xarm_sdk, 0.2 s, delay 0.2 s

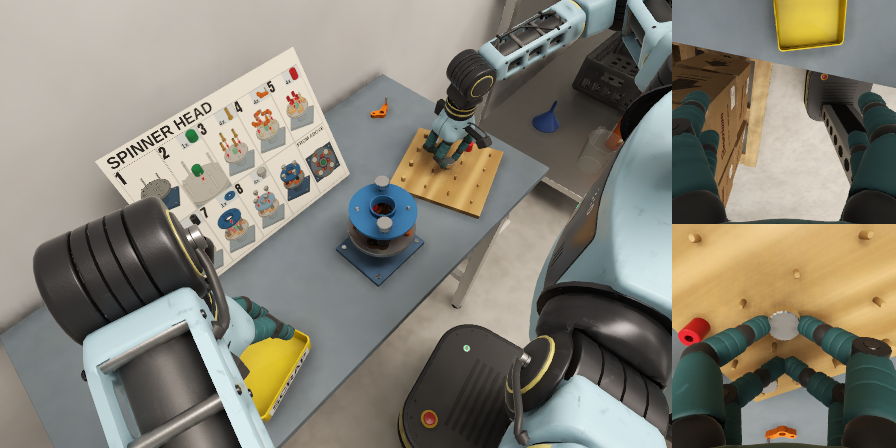R 389 -253 41, 8 -3 -100, 33 94 0, 18, tips 19 -17 130, 19 17 130, -19 6 127, -19 -5 127. L 351 389 316, 0 0 -100, 0 -100 0, 112, tips 19 66 131, 19 -66 131, -19 -66 131, -19 66 131. Base. Camera 184 406 739, 36 -44 -82, -82 -57 -5
right.set_servo_cartesian([389.1, -253.5, 41.5, -180.0, 4.7, 160.5])
right.set_gripper_position(138)
right.move_thumb(18.9, -17.0, 130.5)
right.move_index(18.6, 17.4, 130.4)
right.move_middle(-18.6, 5.9, 126.6)
right.move_ring(-18.6, -5.1, 126.6)
left.set_servo_cartesian([351.1, 388.7, 316.1, 180.0, 0.1, 0.0])
left.set_gripper_position(850)
left.move_thumb(18.6, 66.1, 131.1)
left.move_index(18.6, -66.1, 131.0)
left.move_middle(-18.6, -66.1, 131.0)
left.move_ring(-18.6, 66.1, 131.0)
base.move(0.0, 0.0, 0.0)

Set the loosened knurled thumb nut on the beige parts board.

right.set_servo_cartesian([388.8, -253.6, 40.3, -180.0, 4.7, 160.7])
right.set_gripper_position(190)
right.move_thumb(18.9, -21.7, 130.8)
right.move_index(18.6, 22.1, 130.7)
right.move_middle(-18.6, 10.7, 127.1)
right.move_ring(-18.6, -9.7, 127.3)
left.set_servo_cartesian([350.8, 388.5, 316.2, 179.9, 0.2, 0.0])
